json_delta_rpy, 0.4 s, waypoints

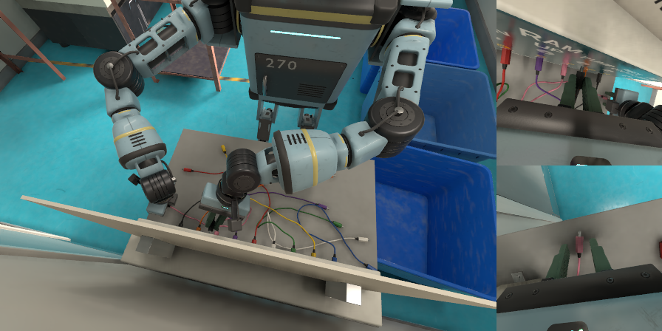R 524 -367 27, -1 -31 -95, -100 0 1, 35. L 579 -152 163, 43 -34 -83, 0 -93 38, 13. Base. Camera 675 -15 765, -42 -12 -90, -21 98 -3

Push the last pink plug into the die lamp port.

{"right": {"position": {"x": 0.0, "y": -0.2, "z": -15.5}, "rotation": {"roll": 0.0, "pitch": -0.5, "yaw": 0.0}, "grip": 0.00}, "left": {"position": {"x": 16.5, "y": -0.5, "z": -0.3}, "rotation": {"roll": 0.0, "pitch": -0.4, "yaw": 0.0}, "grip": 0.00}}
